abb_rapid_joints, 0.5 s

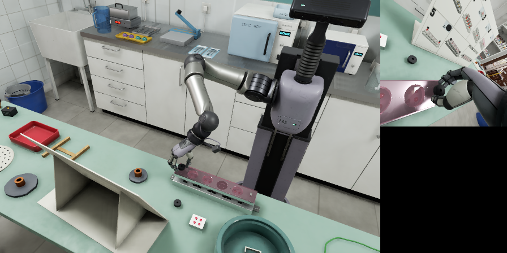R joints 142 67 31 119 64 75 -84, 472 -314 77, -1 1 -100, 70 -72 -1, 28, tips 13 19 104, 20 58 105, 5 60 105, -8 37 47. Torso joints 728. Base. Camera 1072 -44 765, -74 -30 -61, -42 91 5
MoveAbsJ [142.4,67.4,30.6,118.7,63.9,74.6,-83.8], vmax, fine, tool0;
g_MoveTo 27.5;
Set_thumb [13.1,18.7,104.3];
Set_index [20.3,58.3,104.6];
Set_middle [4.8,59.5,104.7];
Set_ring [-8.4,36.7,46.8];
Set_torso [727.8];
Set_base [0.0,0.0,0.0];

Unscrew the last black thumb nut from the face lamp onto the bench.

MoveAbsJ [125.4,42.9,38.4,89.9,99.5,99.4,-28.3], vmax, fine, tool0;
g_MoveTo 32.0;
Set_thumb [13.2,17.1,104.3];
Set_index [20.3,61.5,105.5];
Set_middle [4.7,62.2,104.7];
Set_ring [-8.3,34.2,54.9];
Set_base [0.0,0.1,0.0];
